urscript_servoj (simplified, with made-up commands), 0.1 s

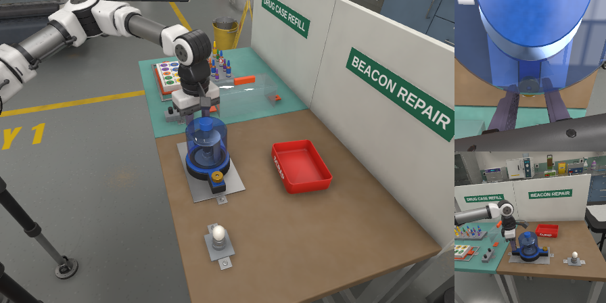R joints -35 103 89 103 77 88 17, 712 -152 843, 0 1 -100, -100 -7 0, 33. Torso joints 507. Camera 481 -725 1322, 36 64 -68, 88 -48 1
servoj([-0.6027, 1.8013, 1.5483, 1.8024, 1.3440, 1.5441, 0.3002])
rq_move(180)
set_torso([0.507])

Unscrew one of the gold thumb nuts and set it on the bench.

servoj([-0.6025, 1.8014, 1.5482, 1.8014, 1.3439, 1.5443, 0.3007])
rq_move(210)
